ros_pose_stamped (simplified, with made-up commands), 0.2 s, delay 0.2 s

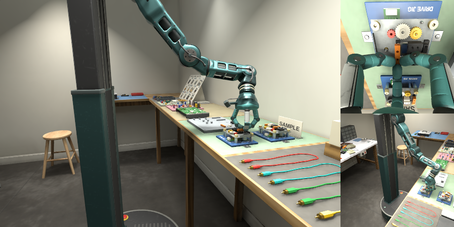R 517 -83 34, 1 0 -100, 33 94 1, 6, tips 0 -13 137, 12 7 138, -7 4 135. Base. Camera 154 -867 277, 5 98 -20, 100 -6 -2
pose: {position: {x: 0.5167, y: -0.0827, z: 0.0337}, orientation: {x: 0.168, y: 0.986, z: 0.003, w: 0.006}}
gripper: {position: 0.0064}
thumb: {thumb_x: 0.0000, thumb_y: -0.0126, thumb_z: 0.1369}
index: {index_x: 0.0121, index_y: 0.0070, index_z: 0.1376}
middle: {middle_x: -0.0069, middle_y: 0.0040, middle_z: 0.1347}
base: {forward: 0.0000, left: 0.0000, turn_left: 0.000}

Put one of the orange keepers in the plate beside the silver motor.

pose: {position: {x: 0.5165, y: -0.0821, z: 0.0290}, orientation: {x: 0.168, y: 0.986, z: 0.003, w: 0.005}}
gripper: {position: 0.0000}
thumb: {thumb_x: 0.0000, thumb_y: -0.0066, thumb_z: 0.1328}
index: {index_x: 0.0029, index_y: 0.0039, index_z: 0.1312}
middle: {middle_x: -0.0040, middle_y: 0.0040, middle_z: 0.1329}
